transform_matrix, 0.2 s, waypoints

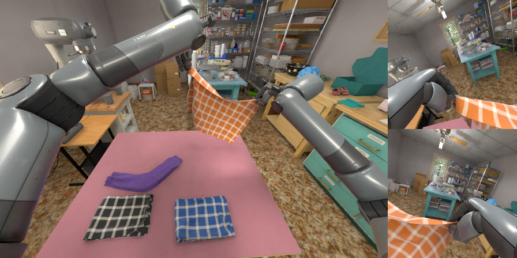R 704 -304 450, 42 26 -87, 89 -30 34, 0, tips 16 47 120, 24 56 124, 6 55 124, -13 50 121. L 713 20 603, 26 -16 -95, -94 -28 -20, 0, tips 16 -50 120, 24 -58 125, 6 -51 123, -13 -50 121. Base. Head 0 37. Camera 137 0 720, 80 0 -60, 0 -100 0
right matrix: 0.175 0.892 0.417 0.704 0.916 -0.303 0.264 -0.304 0.362 0.335 -0.870 0.450; gripper: 0.000; thumb: 0.016 0.047 0.120; index: 0.024 0.056 0.124; middle: 0.006 0.055 0.124; ring: -0.013 0.050 0.121
left matrix: 0.231 -0.939 0.256 0.713 -0.947 -0.278 -0.162 0.020 0.223 -0.205 -0.953 0.603; gripper: 0.000; thumb: 0.016 -0.050 0.120; index: 0.024 -0.058 0.125; middle: 0.006 -0.051 0.123; ring: -0.013 -0.050 0.121
base: 0.000 0.000 0.000
head: -0.001 0.648

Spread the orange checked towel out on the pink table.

right matrix: 0.051 0.960 0.276 0.729 0.984 -0.096 0.152 -0.329 0.173 0.264 -0.949 0.475; thumb: 0.021 0.070 0.107; index: 0.022 0.037 0.116; middle: 0.006 0.046 0.120
left matrix: 0.087 -0.973 0.212 0.725 -0.985 -0.115 -0.125 0.021 0.147 -0.199 -0.969 0.537; thumb: 0.021 -0.071 0.108; index: 0.023 -0.038 0.116; middle: 0.006 -0.045 0.120
head: -0.001 0.654
